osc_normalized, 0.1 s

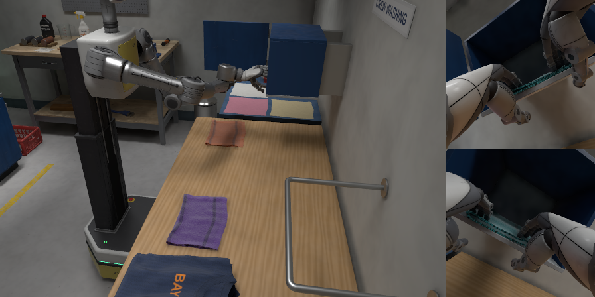R 770 199 1118, 66 13 -74, 75 -1 67, 60, tips 13 18 134, 25 88 135, 7 101 135, -11 91 131. L 772 313 1109, 88 -7 -47, -47 -8 -88, 56, tips 13 -15 134, 25 -86 135, 7 -88 136, -11 -85 132. Base. Camera 802 -1524 1749, -13 85 -51, 99 15 1

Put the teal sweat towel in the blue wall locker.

[-0.018, 0.000, 0.005, 0.000, 0.000, 0.000, -0.08, 0.000, 0.000, 0.000, 0.000, -0.006, 0.000, 0.000, 0.000, 0.000, 0.000, -0.006, 0.000, -0.019, 0.000, 0.007, 0.000, 0.000, 0.000, 0.07, 0.001, -0.008, 0.000, 0.000, 0.008, 0.000, 0.000, 0.008, 0.000, 0.000, 0.012, 0.000, 0.000, 0.000, 0.000]
